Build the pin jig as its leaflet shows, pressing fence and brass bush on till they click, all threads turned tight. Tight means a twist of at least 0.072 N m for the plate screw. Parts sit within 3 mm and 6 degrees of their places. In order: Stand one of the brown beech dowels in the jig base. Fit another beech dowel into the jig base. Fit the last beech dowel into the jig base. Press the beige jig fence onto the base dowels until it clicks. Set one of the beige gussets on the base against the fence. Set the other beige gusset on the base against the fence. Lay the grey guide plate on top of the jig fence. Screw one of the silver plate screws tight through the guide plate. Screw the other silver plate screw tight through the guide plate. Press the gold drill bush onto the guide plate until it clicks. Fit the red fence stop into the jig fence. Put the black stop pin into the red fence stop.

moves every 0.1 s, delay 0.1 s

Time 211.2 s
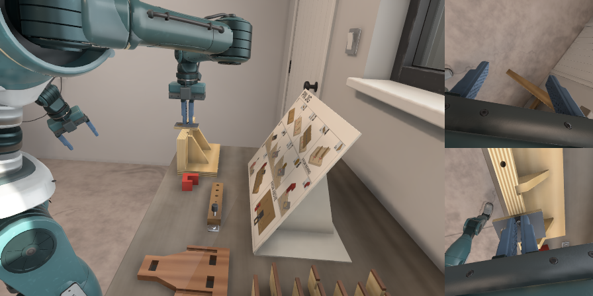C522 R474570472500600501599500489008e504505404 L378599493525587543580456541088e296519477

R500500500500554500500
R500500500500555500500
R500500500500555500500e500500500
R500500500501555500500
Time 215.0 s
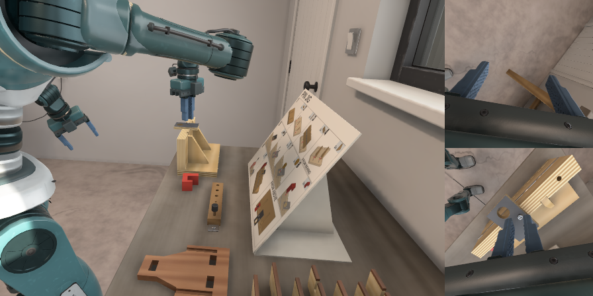C522 R474565471500600501555500583016e504511402 L378599493525587543580456541088e296519477

R513461465500472500500
R514463461499470500500
R515467457499470500500
R517473454499470500500
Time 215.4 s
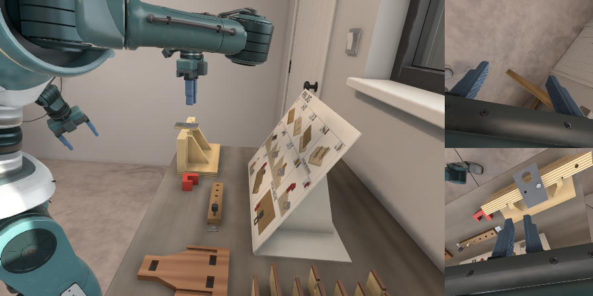C522 R479547454500600501514499599016e515501385 L378599493525587543580456541088e296519477

R518485451499470500500
R518497449499470501500
R518509449499469501500
R518518450499469500503
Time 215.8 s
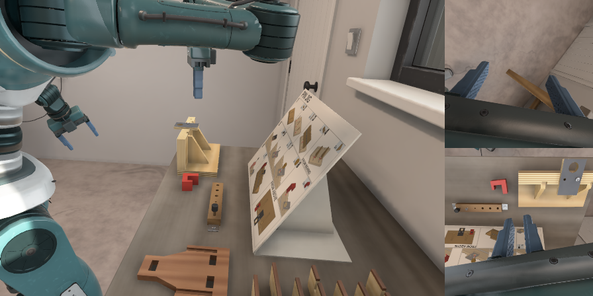C522 R486542433500600501469499595016e520501363 L378599493526587543580456541088e296519477

R516527454499470500500
R515534457499470500500
R514540461499470500500
R513544464499470500500
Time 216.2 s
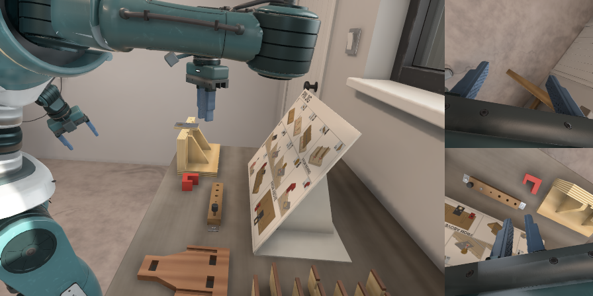C522 R492552415500600501434499575019e519504345 L378599493525587543580456541088e296519477

R512546467499469500500
R511547470500470500500
R509546473500471501500
R508543475500473500500
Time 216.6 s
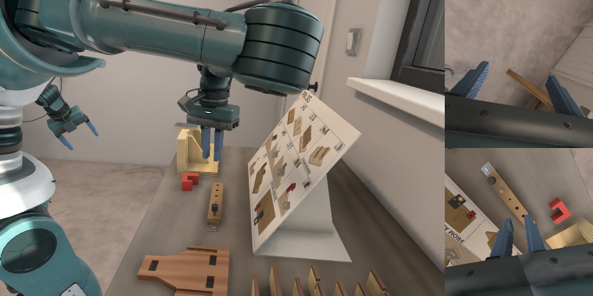C522 R497575399500600500406500534019e513506326 L378599493525587543580456541088e296519477

R507536481500478500500
R505526486500484500500
R502513493500492500500
R500503498
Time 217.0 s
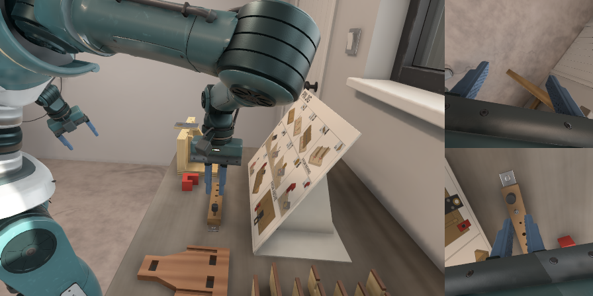C522 R499588392500600500400500506019e511506322 L378599493525587543580456541088e296519477

R500500500
hold
R501501500
R501506500
R501511499
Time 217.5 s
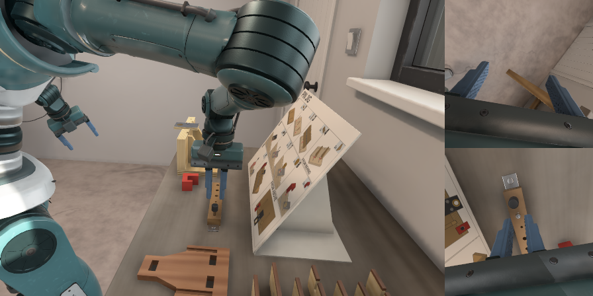C522 R500590391500600500400500504019e511507322 L378599493525587543580456541088e296519477

R501514499
R500514500e502503506
R500508500e502500505
hold
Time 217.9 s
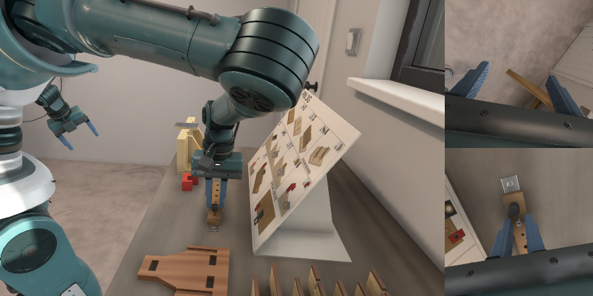C522 R500595391500600500400500504019e511508324 L378599493525587543580456541088e296519477

hold
hold
R500500500500500500481
hold
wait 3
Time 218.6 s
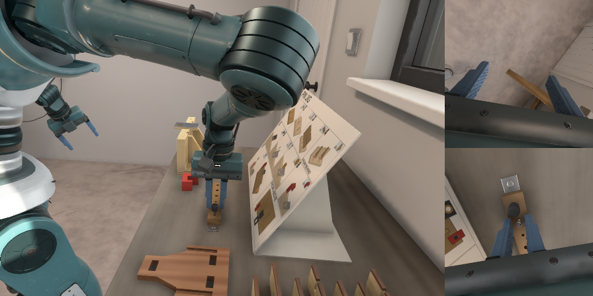C522 R500595391500600500400500504019e512508324 L378599493525587543580456541088e296519477

hold
hold
hold
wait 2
R499488503500497500500
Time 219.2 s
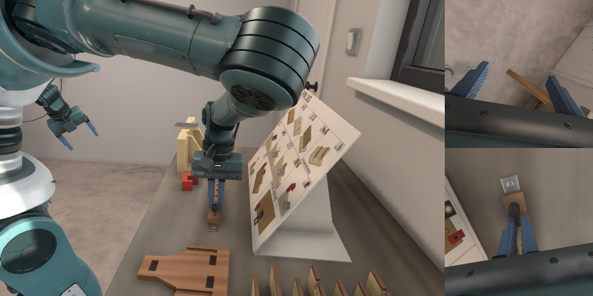C522 R500595391500600500400500504008e512508324 L378599493525587543580456541088e296519477

R497474507500492500500
R492463516500483500500
R488457523500475500500
R487453527500470500500
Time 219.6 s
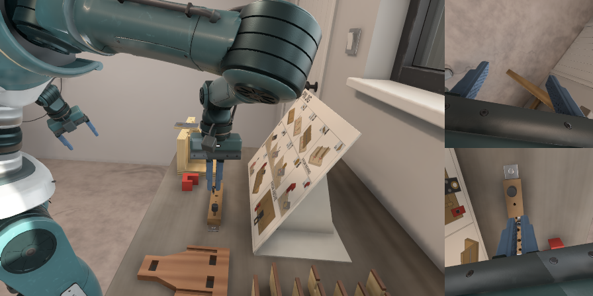C522 R498583396500600500401500486008e512506324 L378599493525587543580456541088e296519477

R486452527500469500500
R487451525500469500500
R487449524500469500500
R488448523500469500500e508485530
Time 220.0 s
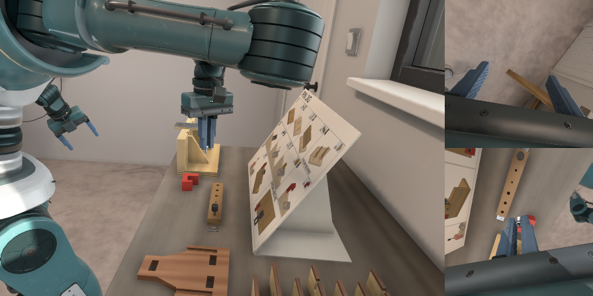C522 R491559408500600501422501437008e517503337 L378599493525587543580456541088e296519477

R489449521499469500500
R490448519499469500500
R490447517500468501500
R490451517500468501500
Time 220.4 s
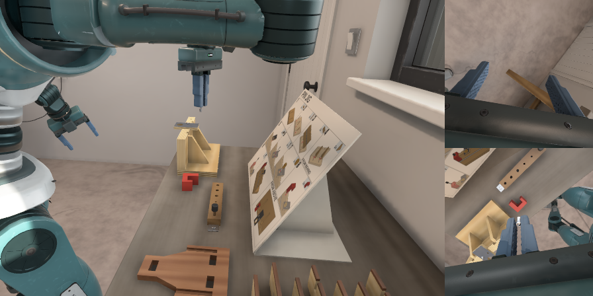C522 R487535417500600500460500408008e520496350 L378599493525587543580456541088e296519477

R491459518500469500500e499478528
R492474520500469500500e498479524
R493490522500469500500e498490523
R493502523500469500500e497500526
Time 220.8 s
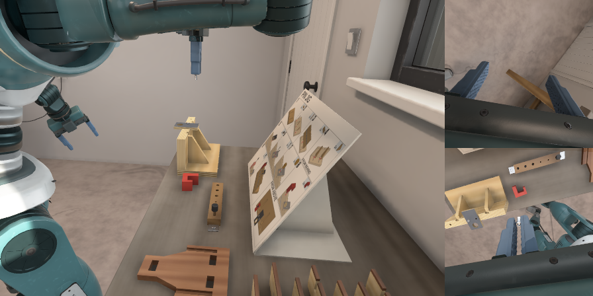C522 R484523424500600500501500400008e520489359 L378599493525587543580456541088e296519477

R493509526501469500500e497505525
R491522531501469500500e496509527
R490535536500469500500e494517532
R489541538500468500500e491519535
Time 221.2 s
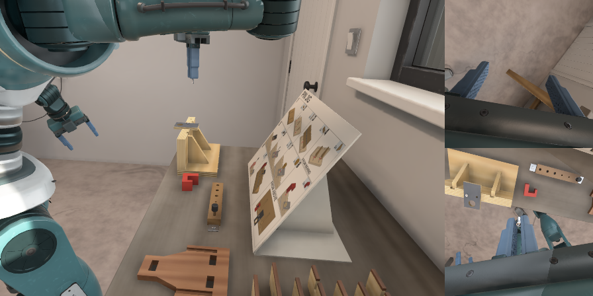C522 R480532439500600500551500414008e518493375 L378599492525587543580456541088e296519477

R489542538501468500500
R488542539501469499500
R488541539501469499500
R489537537501471500500
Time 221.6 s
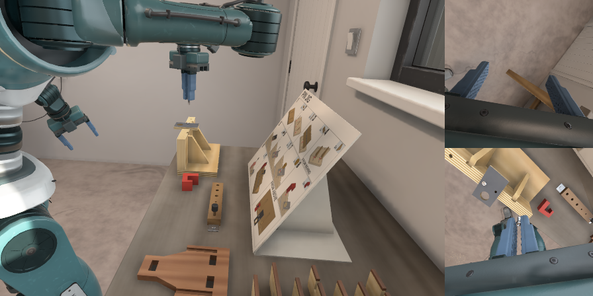C522 R476548454501600500582500442008e514499387 L378599493525587543580456541088e296519477

R491534532501475500500
R494530520501484500500
R498525509501493500500
R500515502
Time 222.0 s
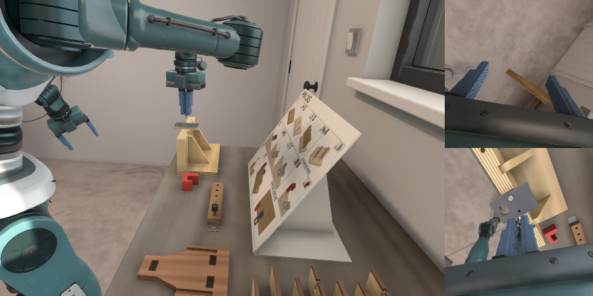C522 R473562465500600501595500470008e508506398 L378600493525587543580456541088e296519477

hold
hold
hold
R501504499497501502500
R501508499495501503500
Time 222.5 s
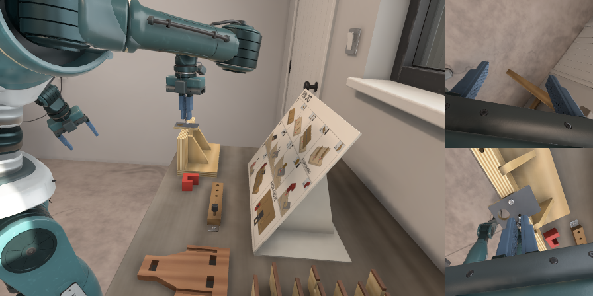C522 R473564465500600501596500471008e507508398 L378599493525587543580456541088e296519477

R501509500496500503500
R501506500
R500503500500500500500
hold
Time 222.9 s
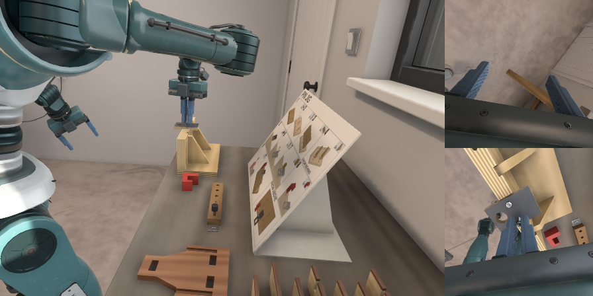C522 R474567465496600496595502470008e507510399 L378599493525587543580456541088e296519477

hold
hold
R500503500
R500505500
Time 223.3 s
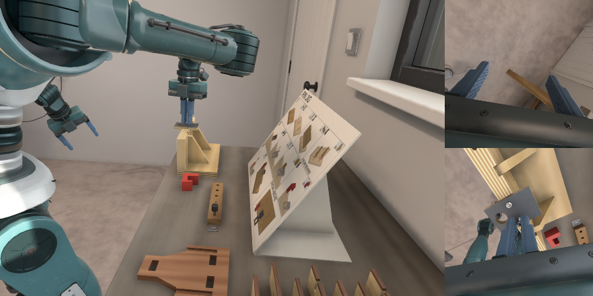C522 R474568465497600497595502470008e507510399 L378599493525587543580456541088e296519477

R500506500
R500505500
R500504500
hold
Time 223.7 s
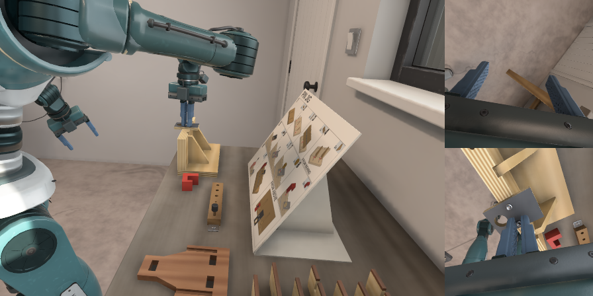C522 R474570465497600496595502470008e506511399 L378599493525587543580456541088e296519477

hold
R500502501500500500510
R500502501500500500507
hold
R501501500
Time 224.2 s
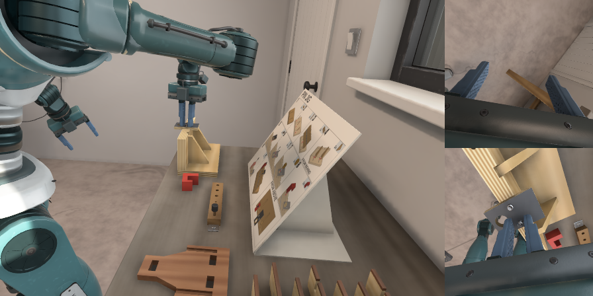C522 R473570465497600496595502470016e506511399 L378600493525587543580456541088e296519477

R500500500501500499500
R500500499503500497500
R500499499504491498500
R501499500502474499500e502494499
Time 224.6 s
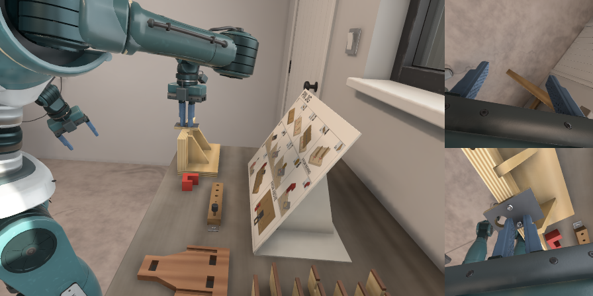C522 R473570465500600499596500472015e507511398 L378600493525587543580456541088e296519477

R501499500500472500500
R500500500500485500500
R500500500
hold
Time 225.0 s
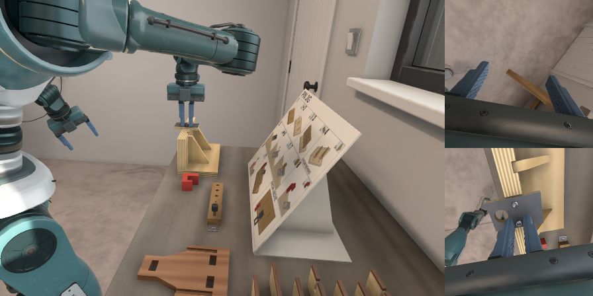C522 R474570465500600500600500501015e507509398 L378599493525587543580456541088e296519477

R500500500500501500485
hold
R500500500
hold
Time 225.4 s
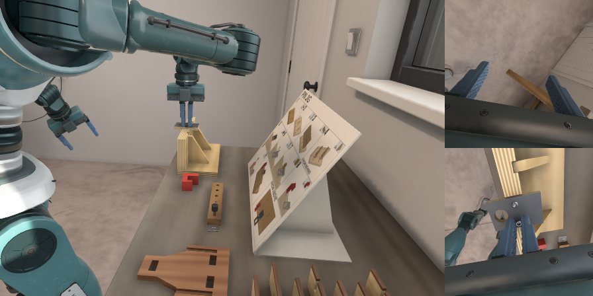C522 R474570465500600500600500500008e507509398 L378599493525587543580456541088e296519477

R500500500500503500500
R500500500500522500500
R500500500500543500500
R500500500500553500500
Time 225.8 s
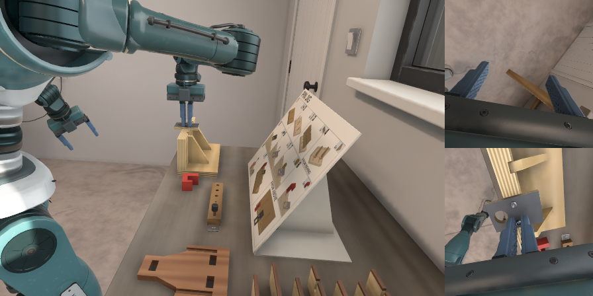C522 R474570465500600500599500487008e507510398 L378599493525587543580456541088e296519477

R500500500500554500500e500503499
R500500500500554499500
R500500500500554499500
R500500500501554500500
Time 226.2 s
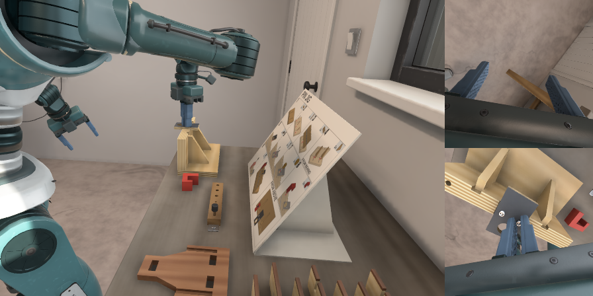C522 R474570465500600500559500419008e507512398 L378600493525587543580456541088e296519477

R500500500501555500500e500503499
R500500500500555499500
R500500500500554499500
R500500500500554500500
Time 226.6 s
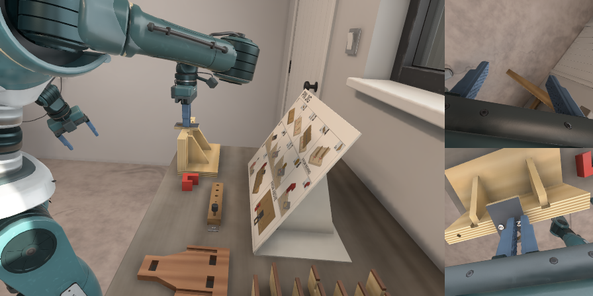C522 R474570465500600500471500404008e506515398 L378599493525587543580456541088e296519477

R500500500501554500500
R500500500501554499500e500504498
R500500500500554500500
R500500500500555500500
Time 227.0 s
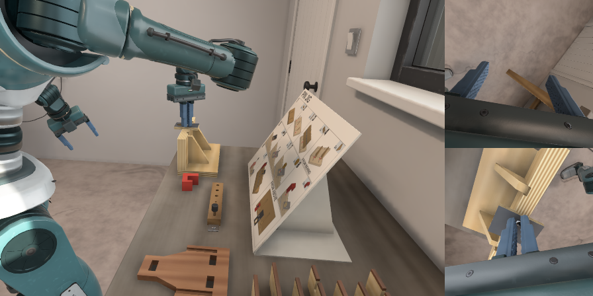C522 R474570465500600500416500446008e506517397 L378599493525587543580456541088e296519477

R500500500500555499500
R499500500500554500500
R499500500501554500500e499506498
R499499500501554499500
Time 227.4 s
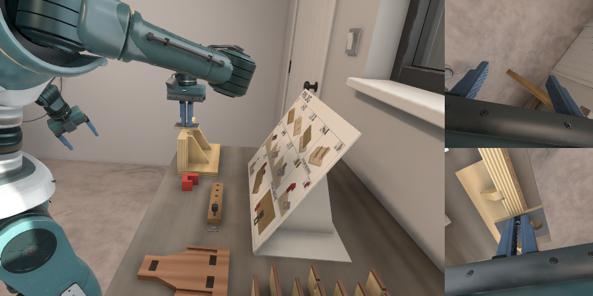C522 R474570465500600500406500535008e505521397 L378599493525587543580456541088e296519477

R499499500500554500500
R499499500500554500500
R500499500501555499500
R500499500501554499500e498507498
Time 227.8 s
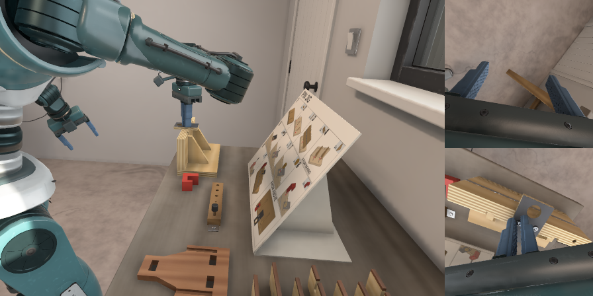C522 R474570465500600500452500588008e504524397 L378599493525587543580456541088e296519477

R500499500501554500500
R500499500501554500500
R500499500500551500500
R499499500500532500500e498503500
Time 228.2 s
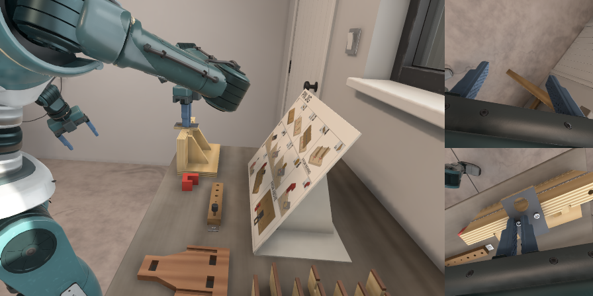C522 R474570465500600500540500592008e501529397 L378599493525587543580456541088e296519477

hold
hold
R500499500500500500500
R500499500500500500510
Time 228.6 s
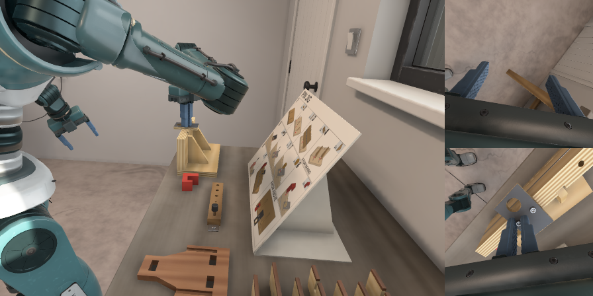C522 R474570465500600500557500582008e501529397 L378599493525587543580456541088e296519477

R500499500500500500507
hold
hold
R500501500500496500500
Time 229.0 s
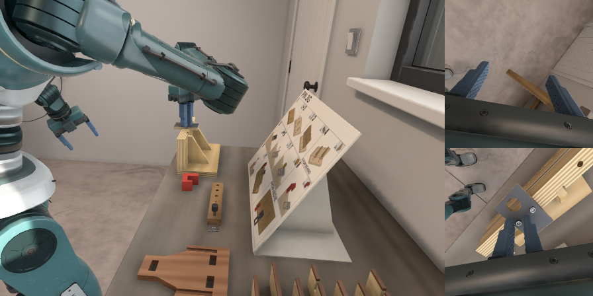C522 R474570465500600500557500582015e501528397 L378599493525587543580456541088e296519477

R500501500500478500500
R500500500500458500500
R500500500500448500500
R500500500500446500500
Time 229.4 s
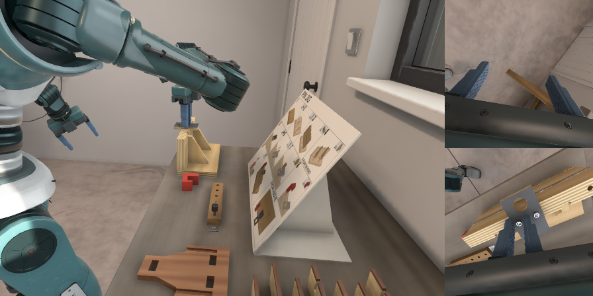C522 R474570465500600500518500598015e502527397 L378599493525587543580456541088e296519477

R500500500499446501500
R500499500499446501500e505488501
R500500500500446500500
R501500500500446500500
